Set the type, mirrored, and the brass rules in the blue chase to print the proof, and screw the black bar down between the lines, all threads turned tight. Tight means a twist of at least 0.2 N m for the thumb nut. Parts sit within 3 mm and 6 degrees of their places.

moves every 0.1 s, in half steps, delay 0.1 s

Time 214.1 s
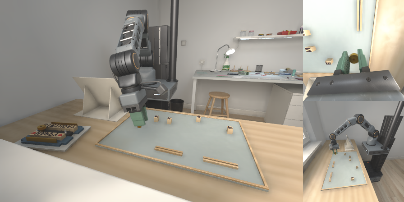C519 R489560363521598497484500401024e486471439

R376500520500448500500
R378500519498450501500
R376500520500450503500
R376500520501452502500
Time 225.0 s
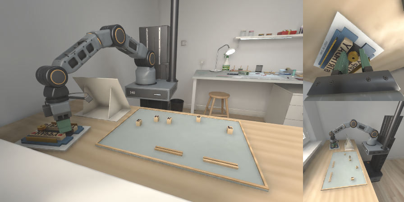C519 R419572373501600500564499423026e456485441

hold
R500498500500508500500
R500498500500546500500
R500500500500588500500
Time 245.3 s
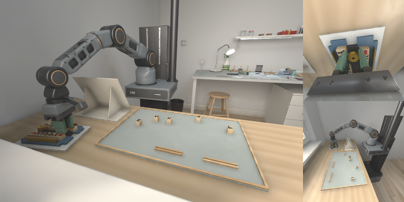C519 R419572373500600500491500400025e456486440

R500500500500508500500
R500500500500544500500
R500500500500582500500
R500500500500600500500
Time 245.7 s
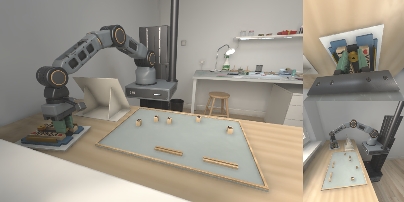C519 R419572373500600500468500405024e456486440

R500500500499604498500
R500500500499602498500
R500500500500602500500
R500500500500604500500
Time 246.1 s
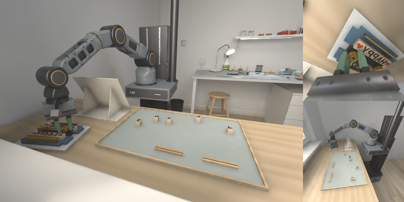C519 R419572373500600500411500455024e456486440

R500500500499602498500
R500500500499604498500
R500500500500604500500
R500500500500602500500
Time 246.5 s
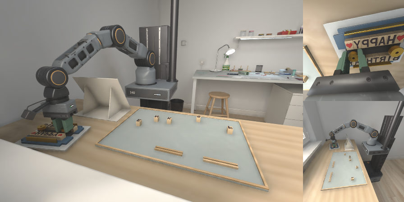C519 R419572373500600500405500532024e456486440

R500500500499602498500
R500500500499602498500
R500500500499604498500
R500500500499604498500
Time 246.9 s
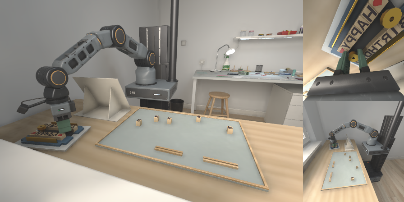C519 R419572373500600500456500590024e456486440

R500500500499602498500
R500500500499604498500
R500500500497600500500
R500500500497584500500
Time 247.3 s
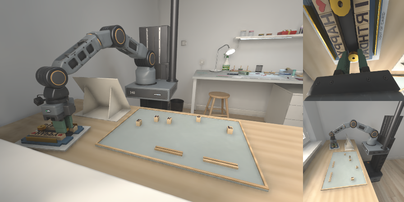C519 R419572374500600501532499595024e456486440

R500500500500562500500
R500500500500536500500
hold
hold
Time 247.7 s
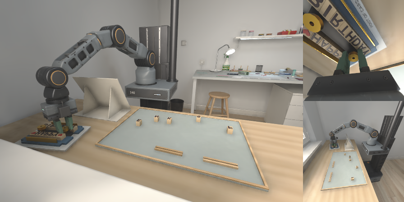C519 R419572374500600500564500577024e456486440

R500500500500504500510
hold
hold
hold
hold
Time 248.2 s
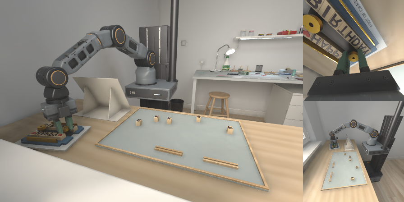C519 R419572374500600500564500577030e456486440

hold
R500496500500500500500
R503478500500494500500
R511460505500484500486
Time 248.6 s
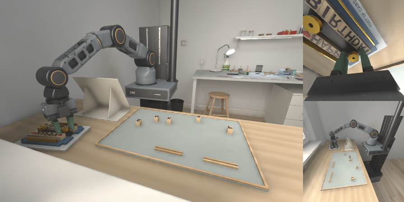C519 R419572374500600500564500577034e456485441

R539460516500460500500
R565470529500434500500
R575482532500418500500
R572494532500412500500
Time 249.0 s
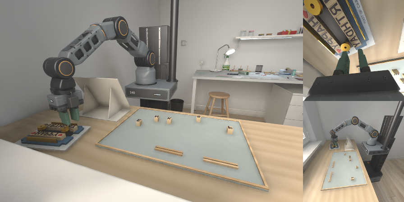C519 R429564378500600500532500595020e462471445

R568500530500412500500
R567500531502412499500
R565500529503412500500
R565500529500412500500
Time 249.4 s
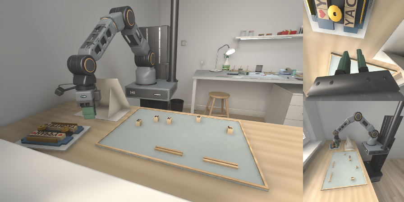C519 R444564385500600500465500594020e470463449

R569500531500412500500
R569504531500418500500
R561514527502434499500
R548522522502452499500
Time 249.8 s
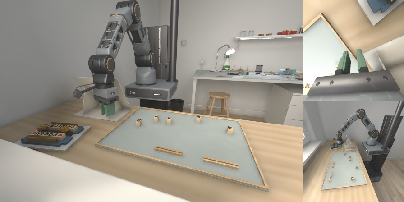C519 R458564391500600500419500559020e475458452

R528528512500470500500
R511526505500486500500
R503516500500494500500
hold
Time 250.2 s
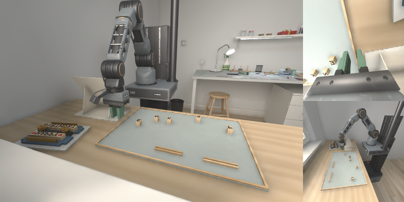C519 R465570394500600500407500536020e478459451

hold
hold
R498516501502502499500
R497534500
